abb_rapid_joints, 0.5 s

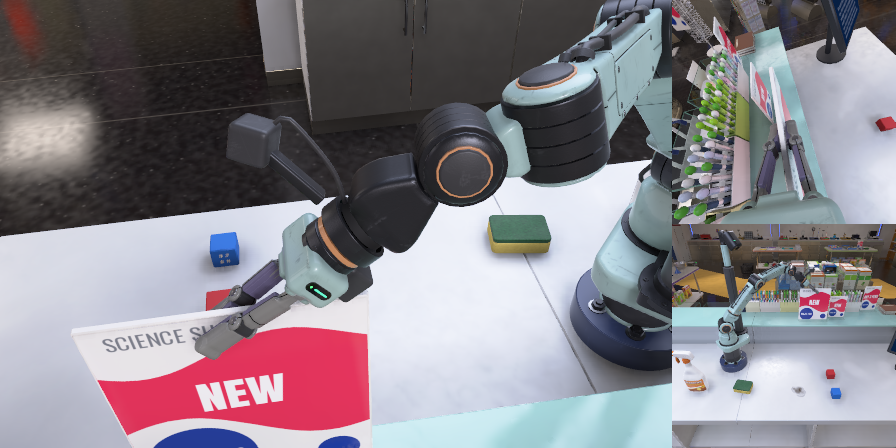R joints -67 38 35 56 59 22 -15, 203 548 397, 56 55 -62, 71 -71 0, 6. Camera -36 697 721, 49 -57 -66, -79 -61 -5
MoveAbsJ [-67.2,38.1,35.0,55.7,58.7,22.1,-15.3], vmax, fine, tool0;
g_MoveTo 5.6;

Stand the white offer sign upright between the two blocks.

MoveAbsJ [-38.9,28.4,45.4,75.1,43.4,20.9,-13.3], vmax, fine, tool0;
g_MoveTo 0.1;
